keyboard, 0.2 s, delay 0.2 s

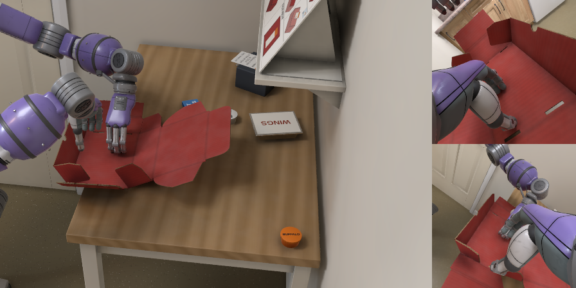R -276 935 1180, 0 100 1, 4 -1 100, 60, tips 15 9 125, 21 85 126, 4 84 126, -13 85 122. L -227 1095 1363, 2 100 0, 12 0 99, 58, tips 15 -11 124, 20 -84 125, 4 -83 125, -12 -85 122. Base. Camera 1892, 3 63 78, 100 -4 0

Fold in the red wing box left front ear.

R> d2 f19 w19 L> x1
